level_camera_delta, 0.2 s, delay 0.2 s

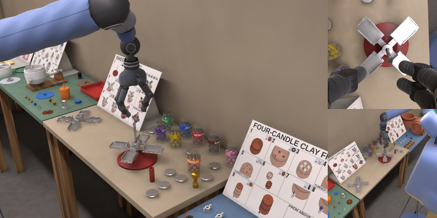R -148 675 1509, 0 100 0, -91 0 -41, 49, tips 0 -37 176, 15 35 178, -15 35 178. Base. Camera 899, -2 41 91, 100 5 0

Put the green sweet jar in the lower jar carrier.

R526514587499522500502t500499500i500501500m500501500 B500500500
